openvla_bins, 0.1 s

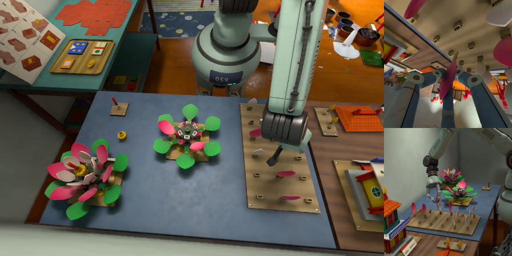R 325 33 577, 54 15 83, -36 -85 39, 1, tips 0 -12 146, 5 4 146, -6 4 146. Base. Camera 652, -1 -51 -86

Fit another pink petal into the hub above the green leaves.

121 125 128 130 117 120 0 128 128 128 128 128 128 128 128 128 128 128 128
